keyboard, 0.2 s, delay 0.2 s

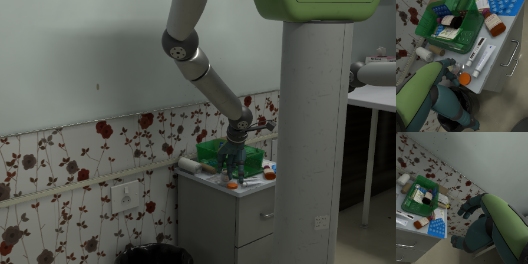R 367 352 1618, -17 93 33, -42 -37 83, 44, tips 15 17 124, 23 76 125, 6 76 125, -10 40 66, -21 39 60. L 126 554 1572, 1 98 -17, 17 -17 -97, 96, tips 15 12 123, 23 -132 109, 4 -81 125, -18 -136 106, -28 -104 102. Camera 607, 0 25 97, 100 -1 0

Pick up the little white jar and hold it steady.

L> f2 l2 index 2 -1 -1 ring 2 -2 -2
